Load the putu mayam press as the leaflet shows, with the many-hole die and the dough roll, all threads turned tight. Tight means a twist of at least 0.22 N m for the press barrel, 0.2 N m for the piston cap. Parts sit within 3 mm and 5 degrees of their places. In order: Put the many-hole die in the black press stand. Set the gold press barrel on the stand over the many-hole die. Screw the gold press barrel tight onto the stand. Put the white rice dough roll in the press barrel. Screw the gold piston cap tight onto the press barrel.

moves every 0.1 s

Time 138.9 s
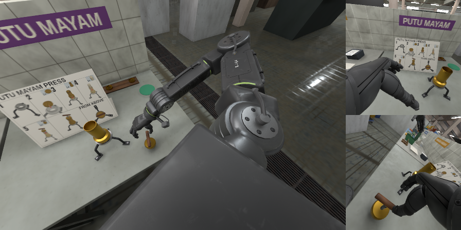C556 R468621305498600495405496469049t513509604i520569606m505570605r492534556l482532550e552550347 L383587246543571556580500439080t513510603i518411604m503410605r489410602l476412586e409538140

R514509497507489497500
R509506498
hold
hold
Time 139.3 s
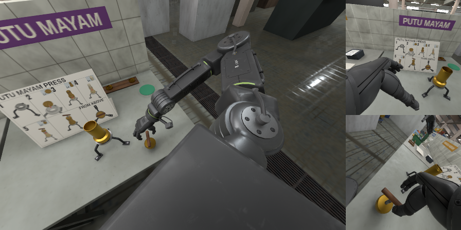C556 R470623305500600500408500462049t513509604i520569606m505570605r492534556l482532550e552550347 L383587246543571556580500439080t513510603i518411604m503410605r489410602l476412586e409538140

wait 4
R501501499
hold
hold
hold
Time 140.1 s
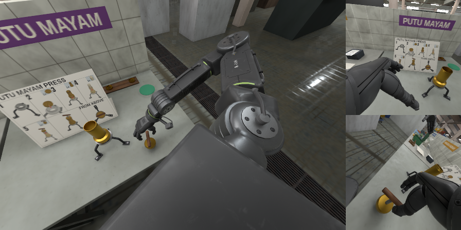C556 R470623305500600500408500462049t513509604i520569606m505570605r492534556l482532550e552550347 L383587246543571556580500439080t513510603i518411604m503410605r489410602l476412586e409538140

hold
Rt500499500i500502500
Rt500494501i500508501m500504501r500498506l500500502
Rt500488500i499513500m499511501r499503526l501499515
Rt500484499i498514499m498517500r498528544l498513535
Rt500486498i498512498m498516499r499549540l494541538
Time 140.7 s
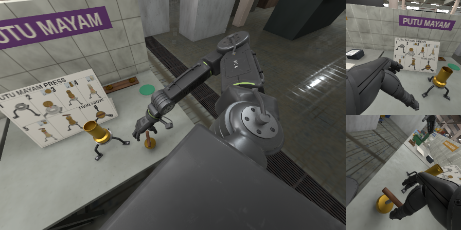C556 R470623305500600500408500462075t513496604i518583606m504583606r491544591l482535575e552550347 L383587246543571556580500439080t513510603i518411604m503410605r489410602l476412586e409538140

Ri499508498r499548522l493552523
Rr499532504l496540505
Rr499516498l499522494
Rl500509495
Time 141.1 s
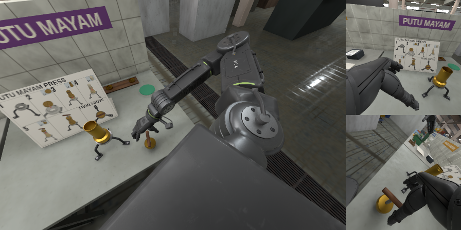C556 R470623305500600500408500462081t513489603i518587605m503590605r490587602l476584588e552550347 L383587246543571556580500439080t513510603i518411604m503410605r489410602l476412586e409538140

hold
hold
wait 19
R501512499
R500526498501500501500
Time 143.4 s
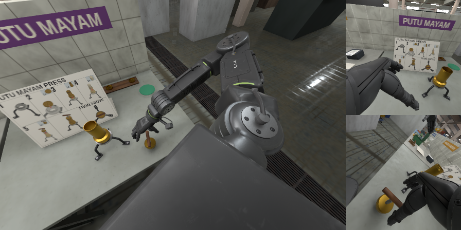C556 R470625305500600500408500461081t513489603i518587605m503590605r489590602l477585587e551550347 L383587246543571556580500439080t513510603i518411604m503410605r489410602l476412586e409538140

R500538498
R501543498
R501542499
R501539499
